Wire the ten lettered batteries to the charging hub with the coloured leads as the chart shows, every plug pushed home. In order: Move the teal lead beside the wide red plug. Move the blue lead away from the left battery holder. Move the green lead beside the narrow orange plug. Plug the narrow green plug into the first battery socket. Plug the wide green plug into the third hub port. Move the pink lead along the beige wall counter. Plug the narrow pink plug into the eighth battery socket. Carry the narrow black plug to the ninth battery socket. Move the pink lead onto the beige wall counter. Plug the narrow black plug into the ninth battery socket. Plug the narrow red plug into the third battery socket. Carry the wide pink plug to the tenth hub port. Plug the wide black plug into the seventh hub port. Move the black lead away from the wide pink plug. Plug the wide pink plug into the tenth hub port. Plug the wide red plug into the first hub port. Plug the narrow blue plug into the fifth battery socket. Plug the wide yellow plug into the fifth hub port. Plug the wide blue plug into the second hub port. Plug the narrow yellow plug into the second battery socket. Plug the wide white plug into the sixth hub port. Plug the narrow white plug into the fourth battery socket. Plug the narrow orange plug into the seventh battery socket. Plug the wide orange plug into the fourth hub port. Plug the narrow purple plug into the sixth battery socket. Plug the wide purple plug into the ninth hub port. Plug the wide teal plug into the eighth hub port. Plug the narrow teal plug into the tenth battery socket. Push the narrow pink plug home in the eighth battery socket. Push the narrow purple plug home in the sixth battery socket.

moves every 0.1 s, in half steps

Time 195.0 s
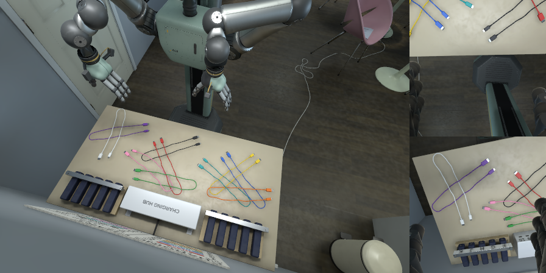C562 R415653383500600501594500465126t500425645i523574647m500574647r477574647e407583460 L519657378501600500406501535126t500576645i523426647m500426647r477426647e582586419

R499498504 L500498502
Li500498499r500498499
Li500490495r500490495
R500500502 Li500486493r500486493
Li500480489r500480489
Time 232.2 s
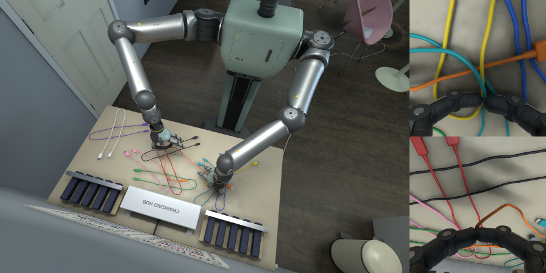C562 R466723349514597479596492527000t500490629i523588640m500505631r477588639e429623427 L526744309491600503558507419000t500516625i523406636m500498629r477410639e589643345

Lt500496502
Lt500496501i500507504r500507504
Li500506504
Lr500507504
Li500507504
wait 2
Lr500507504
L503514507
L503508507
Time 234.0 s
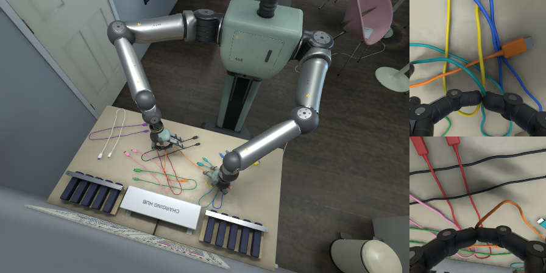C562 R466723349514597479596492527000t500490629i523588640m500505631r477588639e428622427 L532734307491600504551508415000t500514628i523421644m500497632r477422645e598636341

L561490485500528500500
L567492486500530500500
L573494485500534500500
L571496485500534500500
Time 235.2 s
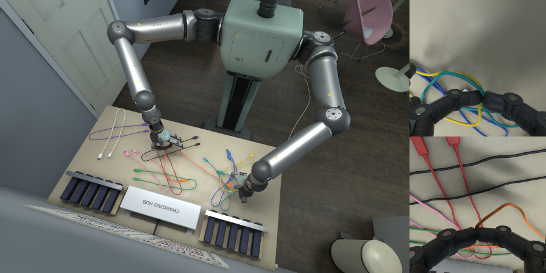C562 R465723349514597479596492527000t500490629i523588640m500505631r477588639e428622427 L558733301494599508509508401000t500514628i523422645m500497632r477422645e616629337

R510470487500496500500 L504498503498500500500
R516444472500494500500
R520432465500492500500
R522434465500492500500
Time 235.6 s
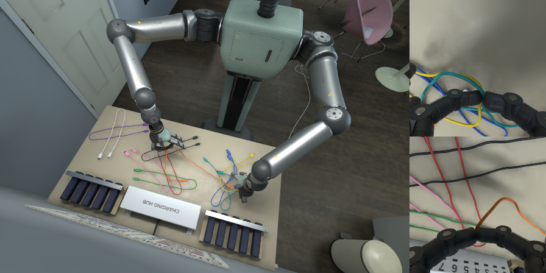C562 R468713344515597480595491531000t500490629i523588640m500505631r477588639e430619424 L558733301494600507509508401000t500514628i523422645m500497632r477422645e617629337

R522436463500492500500
R523440459500490500500e525468457 L502498502
R525446455500488500500e530466452
R528450452500486500500
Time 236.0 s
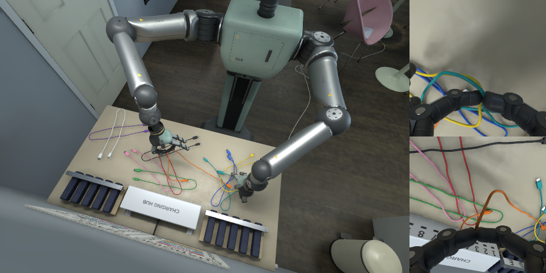C562 R472701334517597481592491538000t500490629i523588640m500505631r477588639e434612416 L558732301494600507509508401000t500514628i523422645m500497632r477422645e617629337

R528450452500484502500
R529448454500482502500
R528442462500480500500
R529436472500478500500
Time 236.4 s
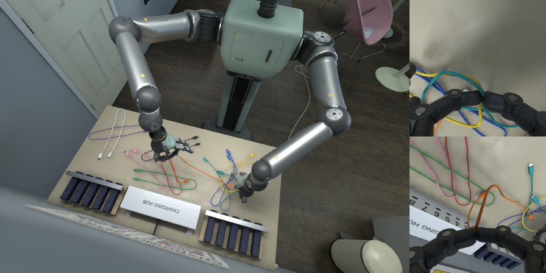C562 R478689324519597484586491550000t500490629i523588640m500505631r477588639e442606406 L558733301494600507509508401000t500514628i523422645m500497632r477422645e617629337

R531436481500478500500
R539436484500476500500
R547442487500474500500
R556446490500474502500
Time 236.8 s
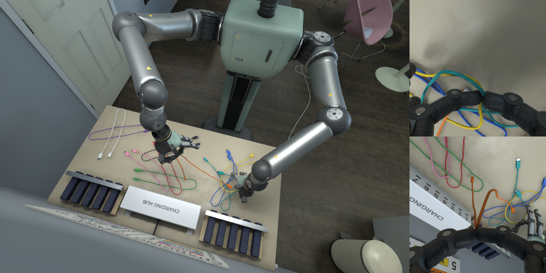C562 R486676320522597487575491565000t500490629i523588640m500505631r477588639e449599401 L558733301494600507509508401000t500514628i523422645m500497632r477422645e617629337

R562448491500474502500e549460473
R564452494500474500500e554450476
R561452495500472500500e554456478
R561454497500472500500e552470476
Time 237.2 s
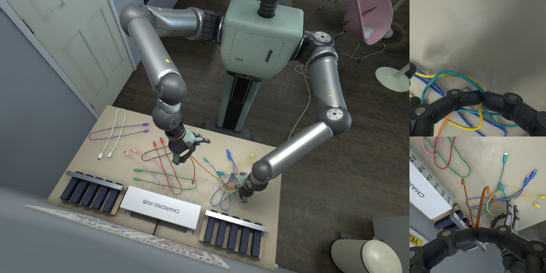C562 R499665318524597492560492579000t500490629i523588640m500505631r477588639e459589396 L558732301494600507509508401000t500514628i523422645m500497632r477422645e617629337

R553452498500476500500e550472479
R540448500500480500500e547468487
R528442504500482500500e547458499
R513438508500486500500e542456506
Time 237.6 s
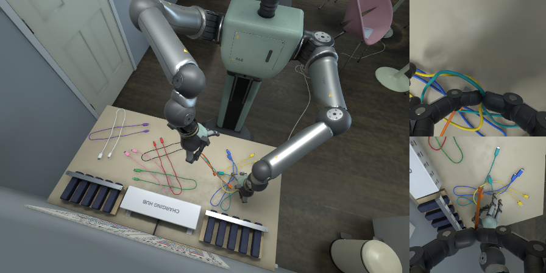C562 R509655317525597496546492588000t500490629i523588640m500505631r477588639e468581394 L558733301494600507509508401000t500514628i523422645m500497632r477422645e617629337

R502432510500490500500e535462509
R498434512500494498500e531466509
R496434516e532460517
R491432519500498500500e531458523
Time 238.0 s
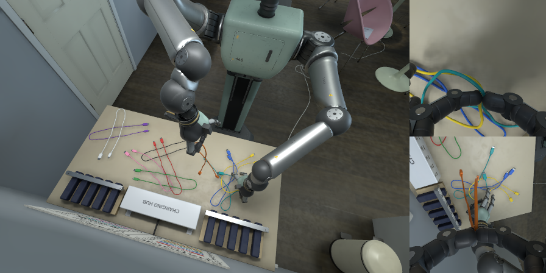C562 R508640319526597497542491590000t500490629i523588640m500505631r477588639e474572398 L558733301494600507509508401000t500514628i523422645m500497632r477422645e617629337

R488430522
R488434522
R494460515
hold
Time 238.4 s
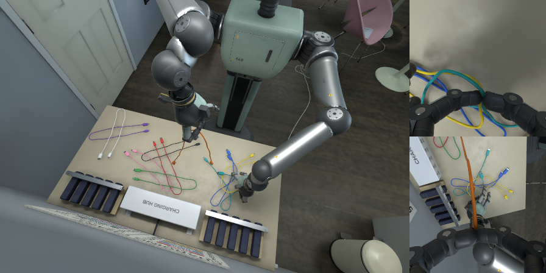C562 R506627323526597497541492591000t500490629i523588640m500505631r477588639e479565403 L559732301494600507509508401000t500514628i523422645m500497632r477422645e617629337

hold
hold
hold
R501498504
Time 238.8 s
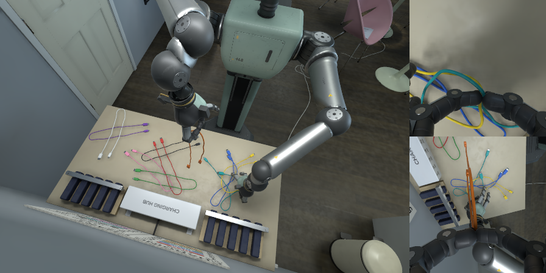C562 R506628322526597498541491591000t500490629i523588640m500505631r477588639e479565403 L558733301494600507509508401000t500514628i523422645m500497632r477422645e617629337

hold
hold
hold
hold
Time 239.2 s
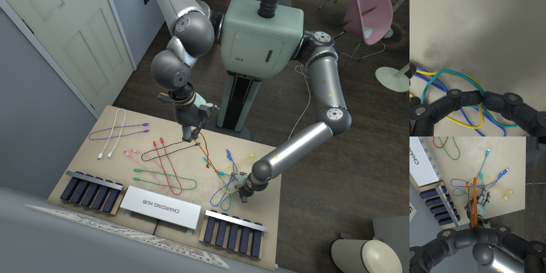C562 R506628322526597498541491591000t500490629i523588640m500505631r477588639e479564403 L558733301494600507509508401000t500514628i523422645m500497632r477422645e617629337

hold
R501498504
hold
hold
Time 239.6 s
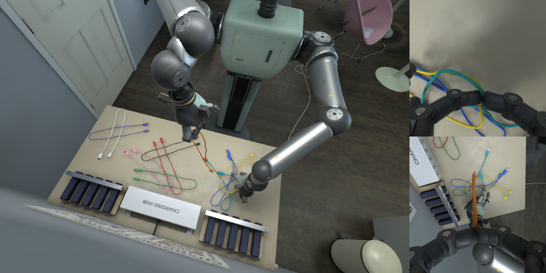C562 R506627322526597498541491591000t500490629i523588640m500505631r477588639e479564403 L558733301494600507509508401000t500514628i523422645m500497632r477422645e617629337

hold
hold
hold
hold
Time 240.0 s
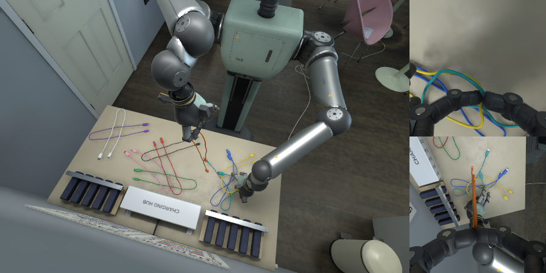C562 R506627322526597498541491591000t500490629i523588640m500505631r477588639e479564403 L558733301494600507509508401000t500514628i523422645m500497632r477422645e617629337

hold
hold
hold
hold
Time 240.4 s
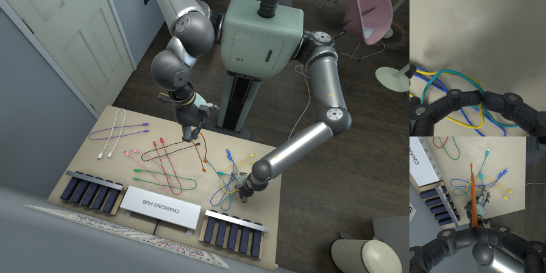C562 R506627322526597498541491591000t500490629i523588640m500505631r477588639e479564403 L558733301494600507509508401000t500514628i523422645m500497632r477422645e617629337

hold
hold
hold
hold
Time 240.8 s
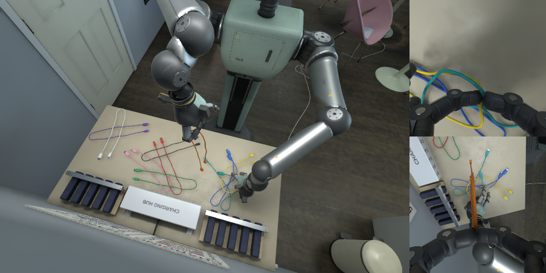C562 R506627322526597498541491591000t500490629i523588640m500505631r477588639e479564403 L558733301494600507509508401000t500514628i523422645m500497632r477422645e617629337

hold
hold
hold
hold
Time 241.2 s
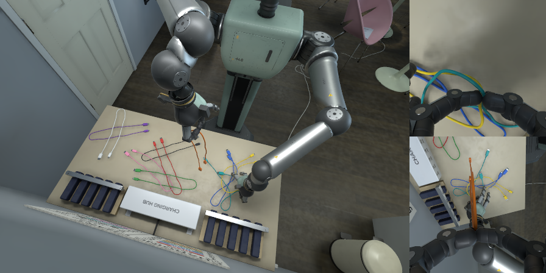C562 R506627322526597498541491591000t500490629i523588640m500505631r477588639e479564403 L558733301494600507509508401000t500514628i523422645m500497632r477422645e617629337

hold
hold
hold
hold
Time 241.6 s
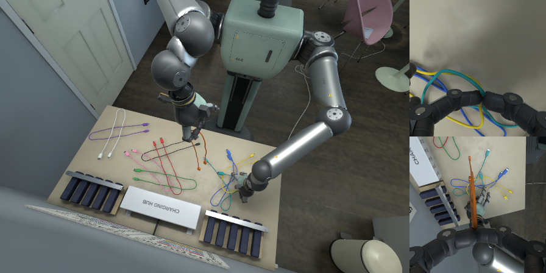C562 R506627322526597498541491591000t500490629i523588640m500505631r477588639e479564403 L558733301494600507509508401000t500514628i523422645m500497632r477422645e617629337

hold
hold
hold
hold
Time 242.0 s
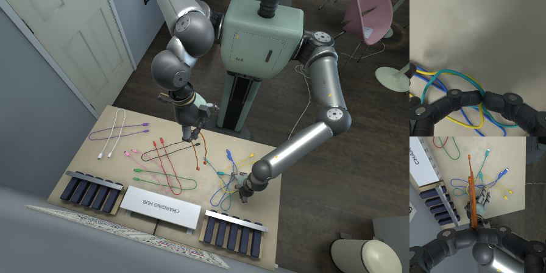C562 R506627322526597498541491591000t500490629i523588640m500505631r477588639e479564403 L558733301494600507509508401000t500514628i523422645m500497632r477422645e617629337

hold
hold
hold
hold
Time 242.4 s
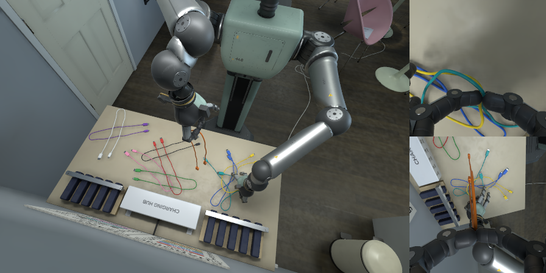C562 R506627322526597498541491591000t500490629i523588640m500505631r477588639e479564403 L558733301494600507509508401000t500514628i523422645m500497632r477422645e617629337

hold
hold
hold
hold
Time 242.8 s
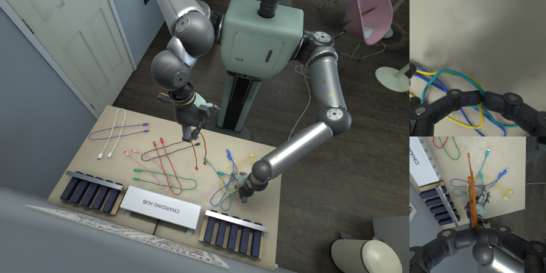C562 R506627322526597498541491591000t500490629i523588640m500505631r477588639e479564403 L558733301494600507509508401000t500514628i523422645m500497632r477422645e617629337

hold
hold
hold
hold
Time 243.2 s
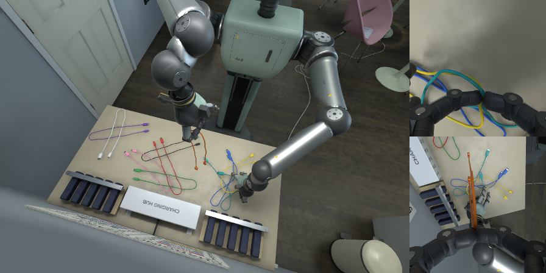C562 R506627322526597498541491591000t500490629i523588640m500505631r477588639e479564403 L558733301494600507509508401000t500514628i523422645m500497632r477422645e617629337

hold
hold
L502510502
L502522502
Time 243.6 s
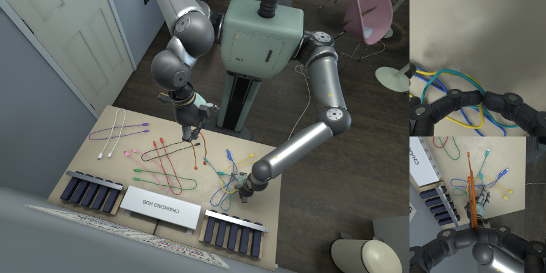C562 R506627322526597498541491591000t500490629i523588640m500505631r477588639e479564403 L558733301494600507509508401000t500514628i523422645m500497632r477422645e616629337

L502528502
L500528502
L500524502
L501522504
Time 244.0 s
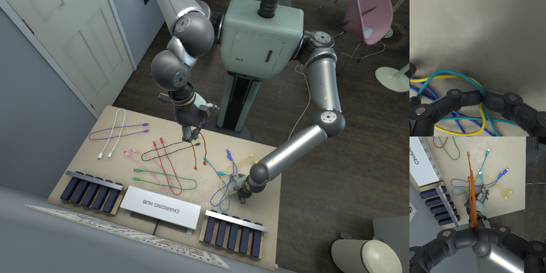C562 R506628322526597498541491591000t500490629i523588640m500505631r477588639e479564403 L558740301494600507509508401000t500514628i523422645m500497632r477422645e615633337

L501518504
L502514502
hold
L501510504
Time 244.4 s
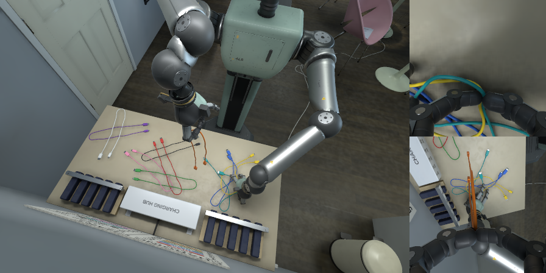C562 R506627323526597498541491591000t500490629i523588640m500505631r477588639e479564403 L558742300493599509509509401000t500514628i523421644m500497632r477420644e614635337

hold
hold
Li500501501
Lt500498499i500495498m500504495r500496498
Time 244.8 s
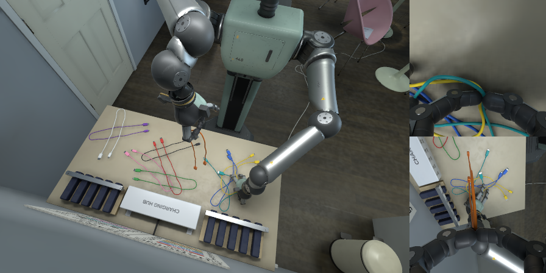C562 R506628322526597498541491591000t500490629i523588640m500505631r477588639e479565403 L558742300493599509509510401000t500514628i523420644m500497632r477420644e613635337

Lt500504500i500485492m500491498r500488493
Lt500507501i500484491m500483499r500482489
Lt500508501i500482488m500483499r500483489
Li500488490r500486490
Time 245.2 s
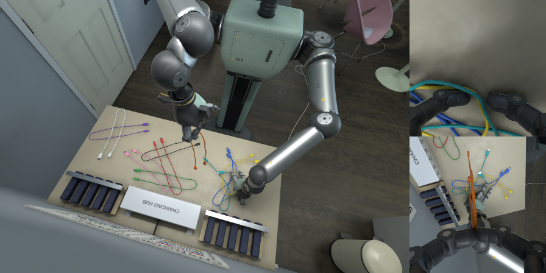C562 R506628322526597498541491591000t500490629i523588640m500505631r477588639e479565403 L558743301494599508509508401019t500519628i523402633m500482631r477402633e614636337

Lt500506502i500493494m500495500r500490492
Lt500505502r500496497
hold
hold
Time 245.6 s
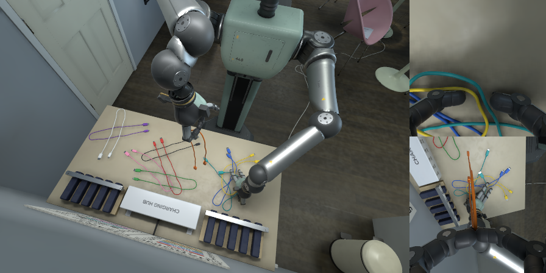C562 R506627322526597498541491591000t500490629i523588640m500505631r477588639e479564403 L558743301494600507509508401025t500522629i523400632m500479631r477397629e614636337

Li500496496r500501501
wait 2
Li500497498
L502498502
L502486502
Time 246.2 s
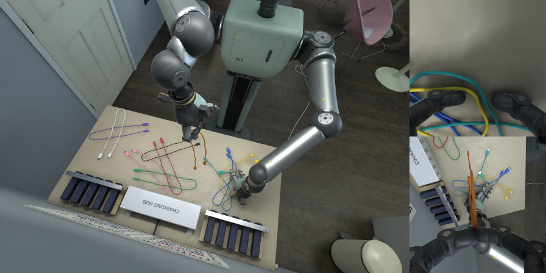C562 R506627322526597498541491591000t500490629i523588640m500505631r477588639e479564403 L559743301494600507509508401026t500523629i523398630m500479631r477397629e614635337

L502472502
L500456502t500499500
L502450502
L502456502t500498499
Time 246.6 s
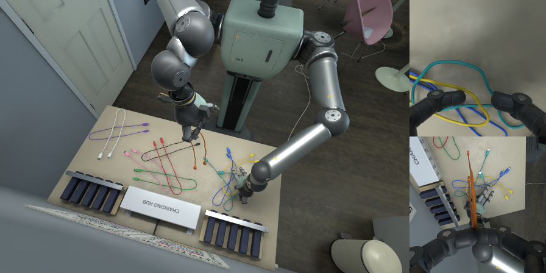C562 R506627322526597498541491591000t500490629i523588640m500505631r477588639e479564403 L559734301494600507509507401026t500523630i523397629m500479631r477397629e616631337

L500466502
L502482502
L502494502
hold
hold
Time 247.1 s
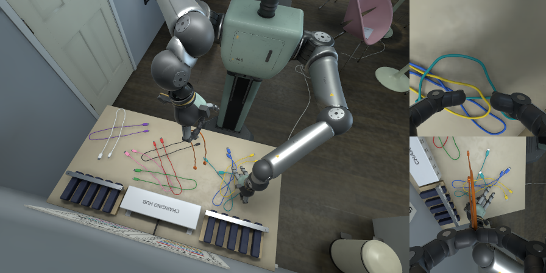C562 R506627322526597498541491591000t500490629i523588640m500505631r477588639e479564403 L559731301494600507509508401025t500522629i523397629m500479631r477397629e617628337

hold
hold
L499498504
L497498504
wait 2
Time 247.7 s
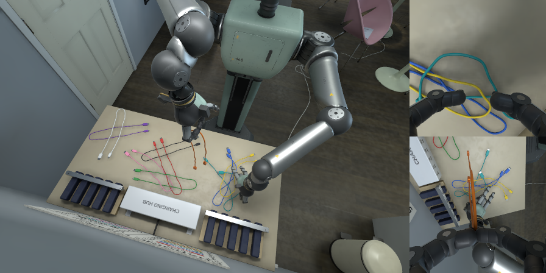C562 R506627322526597498541491591000t500490629i523588640m500505631r477588639e479564403 L558731301494600507509508401025t500522629i523397629m500479631r477397629e617628337

L502498502
hold
R516498517 L508484503
R542494541e484490524 L519460505500498500500
R562492560e479486533 L551450510500492502500
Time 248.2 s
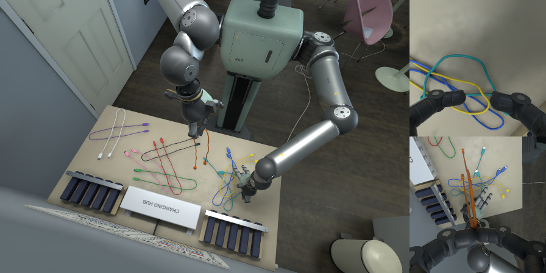C562 R512627327526597498541491591000t500490629i523588640m500505631r477588639e477563406 L561726301494600507510508401025t500522629i523397629m500479631r477397629e620626336

R571490568 L594458519497486506500
R573490564r500499501 L624470523495482507500
R574492560 L630476522495478507500e643482532
R570496557 L628478520495474507500
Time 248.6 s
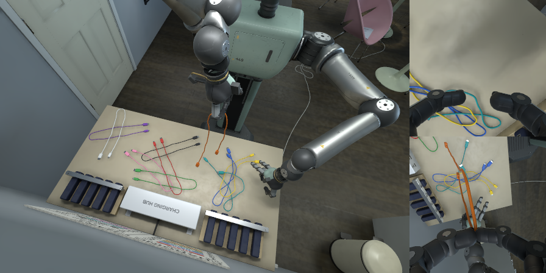C562 R528625341525597497541492591000t500490629i523588640m500505631r477588640e472562412 L587719305488599502525505403025t500522629i523397629m500479631r477397629e650621340

R566500555 L626478522495472509500
R568502555 L628478524495472509500
R574502556r500501500 L628476524493472507500
R573504552 L626476524493474505500
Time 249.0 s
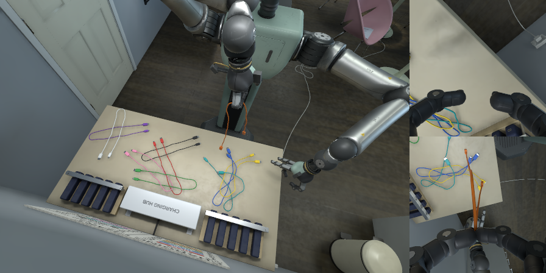C562 R544626352525597497541492591000t500490629i523588640m500505631r477588640e472563411 L615715310482598493545502411025t500522629i523397629m500479631r477397629e680621356

R571506549 L628476522493476505500e595506596
R568506543r500501499 L620480521493480503500e579506593
R567508537r500503498 L612480521496486501500
R562510530 L592484518498492502500
